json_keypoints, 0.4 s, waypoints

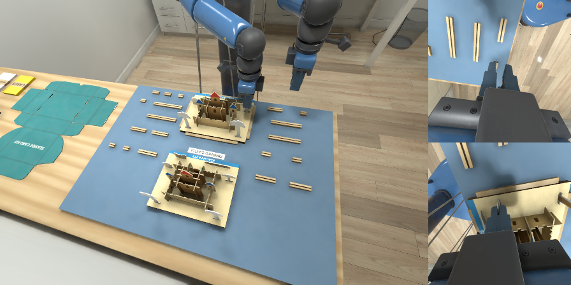R 375 160 889, 0 1 -100, 100 0 0, 2. L 335 301 964, 1 0 -100, -100 0 -1, 15. Base. Camera 858 224 1421, -48 -22 -85, -27 96 -9
{"right": {"points": [374.9, 158.9, 1008.6, 364.6, 159.9, 888.6, 386.3, 159.9, 888.7]}, "left": {"points": [334.0, 300.9, 1083.5, 317.4, 301.1, 963.4, 352.0, 301.0, 963.6]}, "base": [0.0, 0.0, 0.000]}

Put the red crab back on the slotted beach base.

{"right": {"points": [374.7, 159.0, 1012.6, 359.8, 159.7, 892.4, 391.6, 159.7, 892.7]}, "left": {"points": [335.2, 300.3, 1084.4, 317.9, 300.3, 964.4, 352.5, 300.3, 964.4]}, "base": [0.5, -0.1, -0.001]}
